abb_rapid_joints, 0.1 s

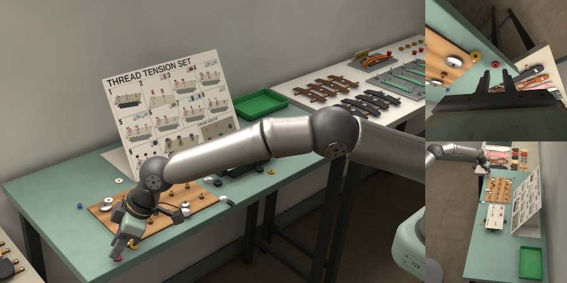R joints 29 62 -20 57 27 38 -14, 656 -483 884, 34 -27 -90, 61 79 0, 28. Torso joints 517. Base. Camera 1103 297 1685, -59 -63 -50, -75 66 4
MoveAbsJ [28.8,62.2,-20.3,57.2,26.7,38.4,-14.3], vmax, fine, tool0;
g_MoveTo 27.8;
Set_torso [517.4];
Set_base [0.0,0.0,0.0];

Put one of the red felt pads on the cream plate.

MoveAbsJ [29.1,63.4,-19.9,57.2,26.9,37.1,-14.6], vmax, fine, tool0;
